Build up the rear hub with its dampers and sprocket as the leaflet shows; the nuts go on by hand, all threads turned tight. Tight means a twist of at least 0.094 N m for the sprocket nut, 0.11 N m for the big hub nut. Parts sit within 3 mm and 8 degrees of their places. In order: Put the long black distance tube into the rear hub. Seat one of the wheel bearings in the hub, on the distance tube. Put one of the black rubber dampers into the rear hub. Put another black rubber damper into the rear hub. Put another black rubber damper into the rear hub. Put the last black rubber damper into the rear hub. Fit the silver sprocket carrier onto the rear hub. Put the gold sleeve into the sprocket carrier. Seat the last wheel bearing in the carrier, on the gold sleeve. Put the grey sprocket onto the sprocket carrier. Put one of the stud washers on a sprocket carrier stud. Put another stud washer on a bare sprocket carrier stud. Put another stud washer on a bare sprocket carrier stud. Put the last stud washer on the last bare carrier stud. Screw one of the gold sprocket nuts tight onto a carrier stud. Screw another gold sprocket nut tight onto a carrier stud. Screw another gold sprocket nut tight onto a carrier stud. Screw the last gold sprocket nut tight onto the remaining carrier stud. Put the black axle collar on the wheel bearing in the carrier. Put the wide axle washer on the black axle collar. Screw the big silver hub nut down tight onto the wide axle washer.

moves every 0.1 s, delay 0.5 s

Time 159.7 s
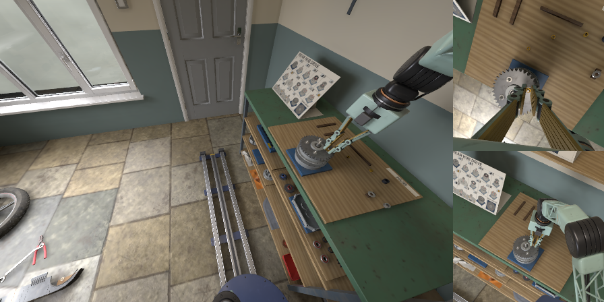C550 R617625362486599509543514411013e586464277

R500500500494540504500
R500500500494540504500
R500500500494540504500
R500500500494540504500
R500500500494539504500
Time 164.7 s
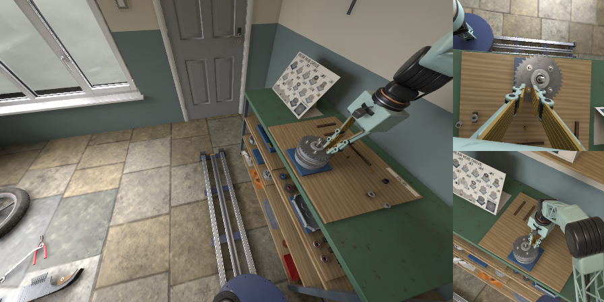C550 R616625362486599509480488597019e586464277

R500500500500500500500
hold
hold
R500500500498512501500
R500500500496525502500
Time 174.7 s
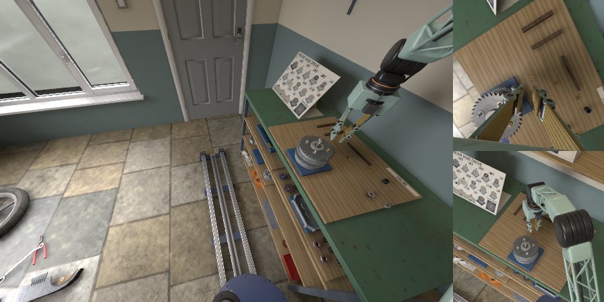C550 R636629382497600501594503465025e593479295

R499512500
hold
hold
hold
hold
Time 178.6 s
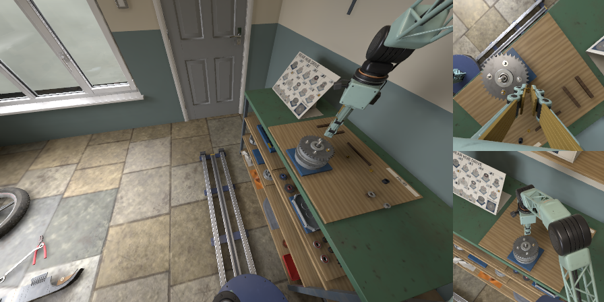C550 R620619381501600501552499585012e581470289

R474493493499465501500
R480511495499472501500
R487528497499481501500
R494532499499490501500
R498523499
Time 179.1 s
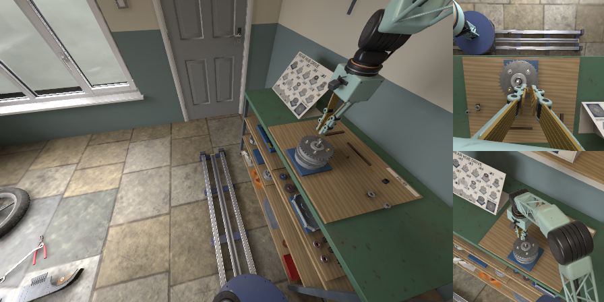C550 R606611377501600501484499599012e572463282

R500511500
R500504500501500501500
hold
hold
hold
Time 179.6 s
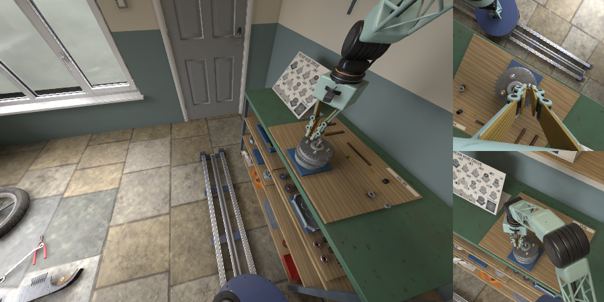C550 R596618375501600499442501582012e568464284

hold
hold
hold
hold
R500504499
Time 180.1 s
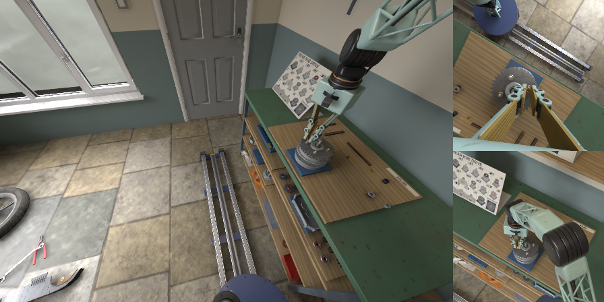C550 R596621375500600500442500582012e569465285

R499508499
R500509500
R500507500
R500504500
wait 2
R500501500500512500500
R500500500500525500500
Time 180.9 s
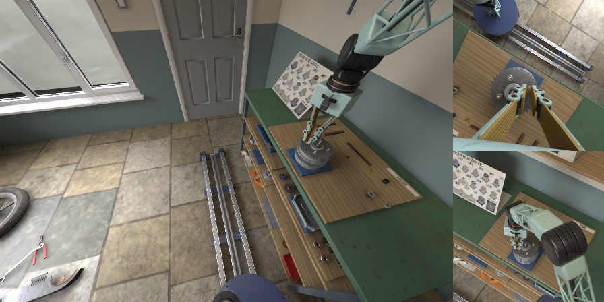C550 R596624375500600500442500582012e570465286

R500500500500534500500
R500500500500538500500
R500500500500540500500
R500500500500540500500
R500500500500540500500
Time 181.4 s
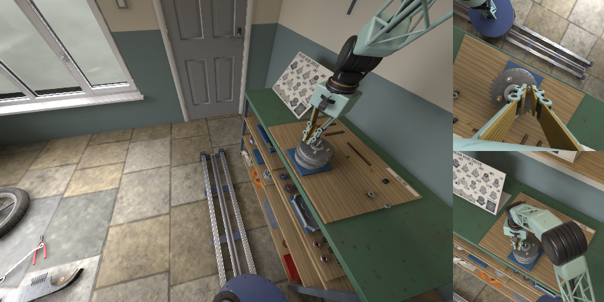C550 R596624375500600500453500588012e570466286

R500500500500540500500
R500500500500540500500
R500500500500540500500
R500500500500540500500
R500500500500540500500
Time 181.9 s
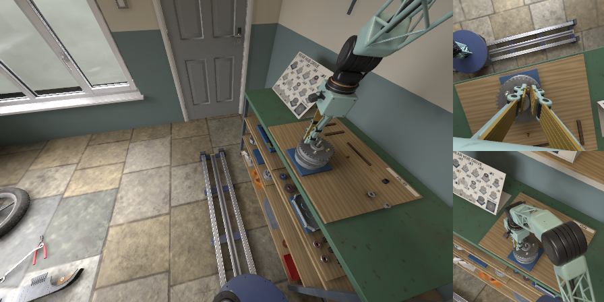C550 R596624375500600500522500597012e569466286

R500500500500540500500
R501500500500540500500
R501500500500540501500
R500500500500540500500
R500500500500540500500
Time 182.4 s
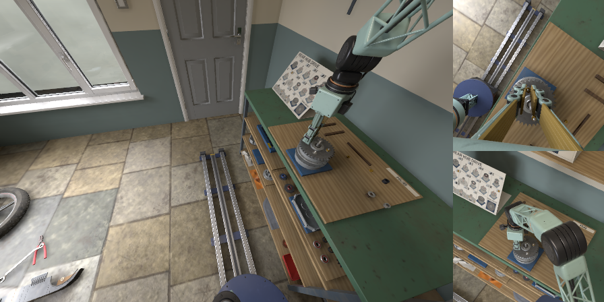C550 R596624375500600500583499555012e569466286

R500500500500540500500
R500500500500540500500
R500500500500540500500
R500500500500540500500
R500500500500540500500
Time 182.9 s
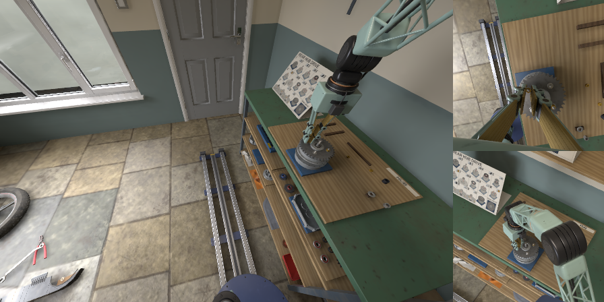C550 R596624375500600500599500483012e570466287

R500500500500540500500
R500500500501540500500
R500500500501540500500
R500500500500540500500
R500500500500540501500
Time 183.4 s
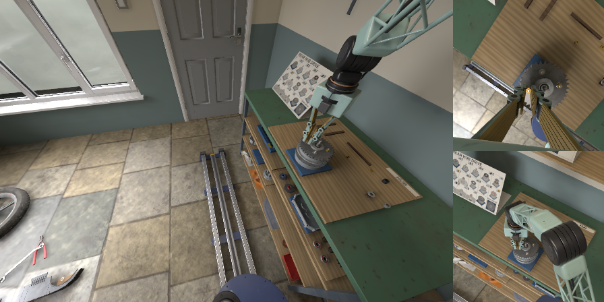C550 R596624375500600500560500420012e570466287

R500500500500540500500
R500500500500540500500
R500500500500540500500
R500500500501540500500
R500500500501535500500
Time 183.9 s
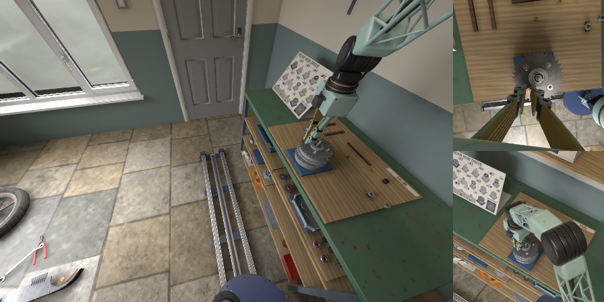C550 R597624375500600500489500401012e569466287

R500500500500527500510
R500500500500517500507
R500500500500508500500
R500500500
hold
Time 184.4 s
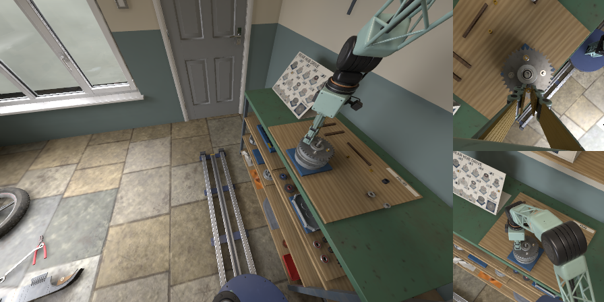C550 R597624375500600500424500434012e570466287

hold
hold
R500500500499488499500
R500500501498475497500
R499500501497466497500
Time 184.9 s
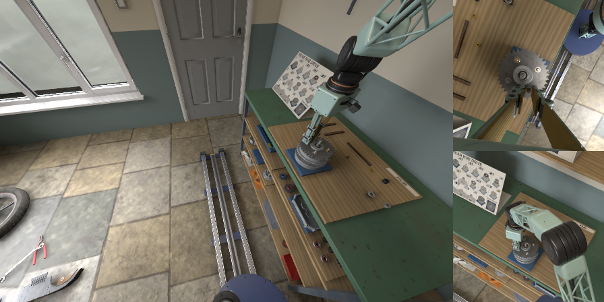C550 R596624375500600500412500453020e570466287

R499500500496462497500
R499501500496459498500
R499501501495460498500
R500500501495460498500
R499500501494460499500
R499500500494460499500
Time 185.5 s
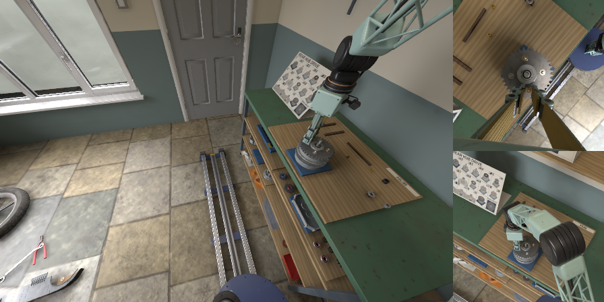C550 R596624375503600498431501428019e568466288

R499501500493460499500
R499500500493460500500
R500501501493460500500
R500500500493460502500
R499500500494460503500
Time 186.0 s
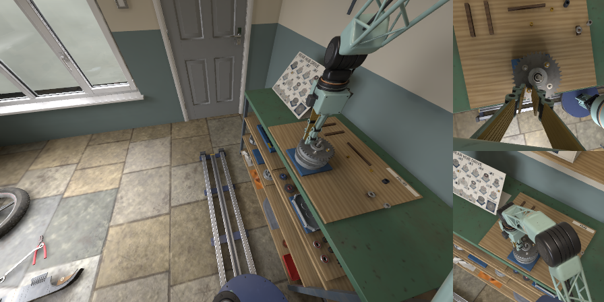C550 R596624375509599494500494400019e566467290

R500500500494460503500
R499500500494461503500
R500500500494461504500
R500500500494460504500
R500500500494460504500
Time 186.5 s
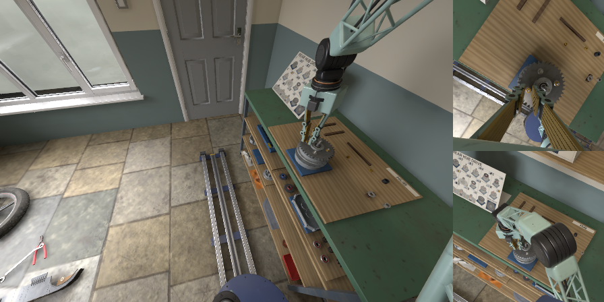C550 R596625375514599491568483429019e564469292

R500500500494460504500
R501500500494461504500
R500500500494461504500
R500500500494460504500
R500500500494460504500
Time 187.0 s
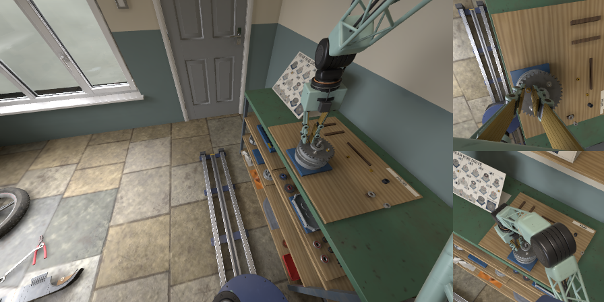C550 R596625375515598491599485496019e563469292

R500500500494460504500
R500500500494460504500
R500500500495460504500
R500500500495461504500
R500500500494461504500
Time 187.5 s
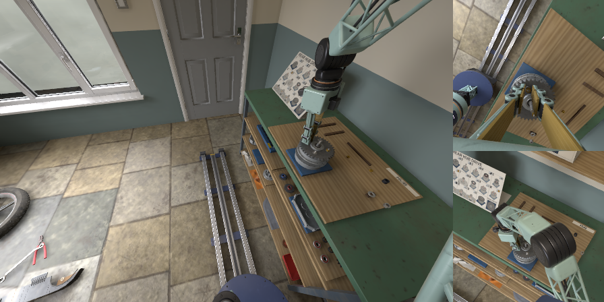C550 R596625375514598490575495566019e563469293

R500500500494461503500
R500500500494460503500
R499499500494460504500
R500500500494460504500
R500500500495462504500
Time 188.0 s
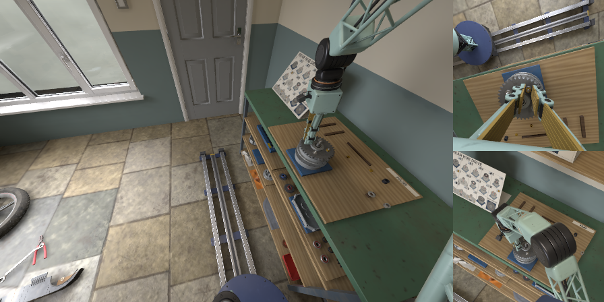C550 R596625375514599491510508599019e564469292

R500500500496469503500
R500500500496477502492
R500500500498488501500
hold
hold
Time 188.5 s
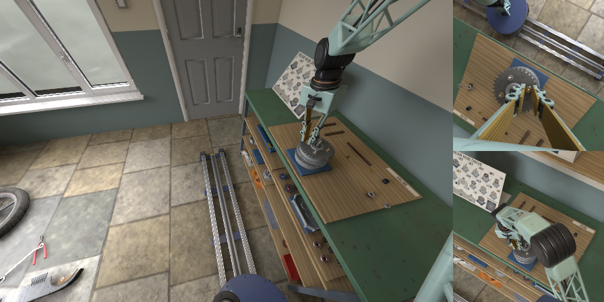C550 R596625375515598490439517578019e563469292

hold
hold
R500500500502512499500
R500500500503524498500
R500500500505533497500
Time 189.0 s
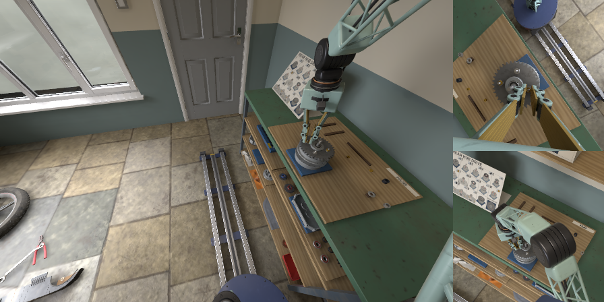C550 R596625375515598491415518550013e563469292

R500500500506537496500
R500500500506539496500
R500500500506540496500
R500500500506540496500
R499500500506540496500
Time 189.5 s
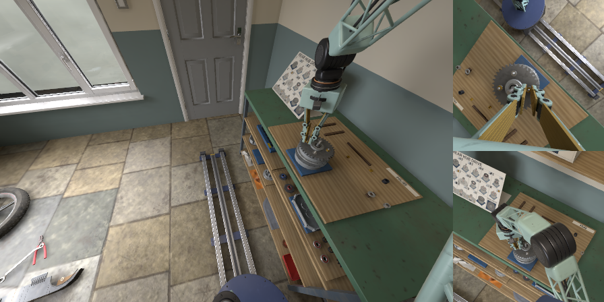C550 R596625375515598490430517569013e563469292

R499500500506540497500
R500500500506540497500
R500500500506539496500
R500500500506539496500
R500500501506540496500
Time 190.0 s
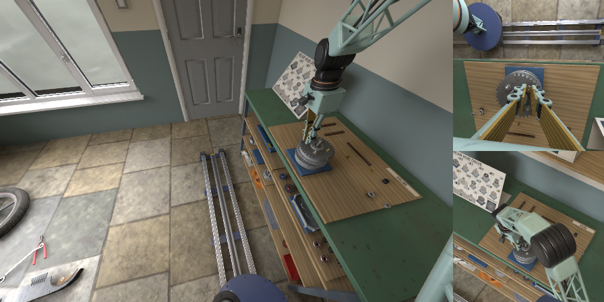C550 R596625375515598491497510599013e563469292

R500500501506540497500
R500501501506540496500
R500501500506540496500
R500501500506540496500
R500500500506539496500
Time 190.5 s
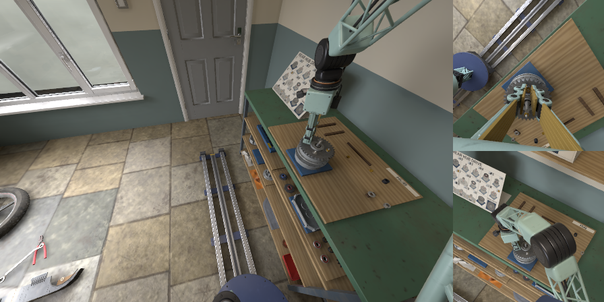C550 R596625375515598491566497575013e563469292

R500500501506539496500
R500500501506540496500
R500500500506540496500
R500500500506540496500
R500500500507540496500
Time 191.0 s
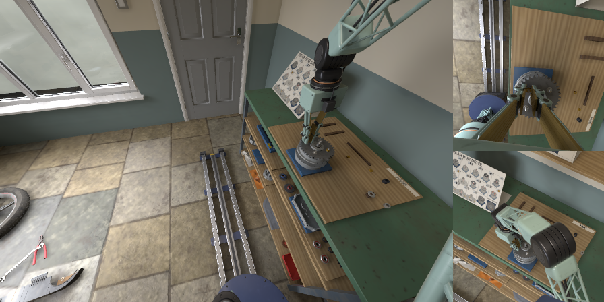C550 R596625375515598490599486509013e563469293

R500500500507539496500
R500500500506539496500
R500501500505540497500
R500501500506540497500
R500501500506540496500
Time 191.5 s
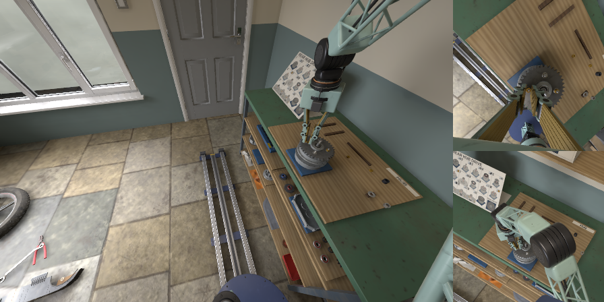C550 R596625375515598490576482438013e563469293

R500500500506539496500
R500500500506539496500
R500500500506540496500
R500500500506540496500
R500501500506539496500
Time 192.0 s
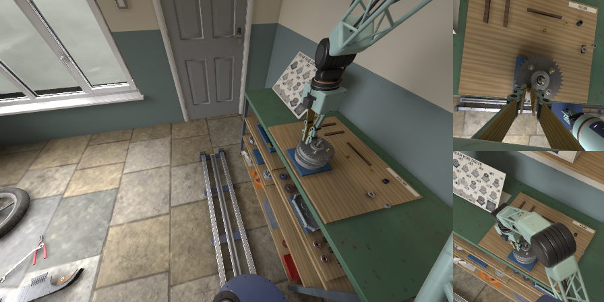C550 R596625375514599490512489401013e564469293

R500500500506538496500
R500500500505531497500
R500500500504523498506
R500500500502512499500
hold
